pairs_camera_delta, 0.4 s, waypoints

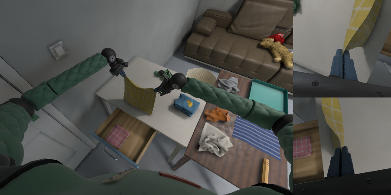R 62 -49 858, -51 18 84, 53 -70 47, 2. L -166 -162 939, 28 41 87, -48 84 -24, 2. Base. Head 6 53. Camera 1688, 0 -59 -81

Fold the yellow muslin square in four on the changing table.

R: position x=+22 y=-18 z=+34 rotation rx=+1.8 ry=+1.4 rz=-0.2 grip=-2 | L: position x=+22 y=-17 z=+33 rotation rx=+0.6 ry=+0.2 rz=-0.1 grip=+2 | base forward=+0 left=+0 turn_left=+0.1
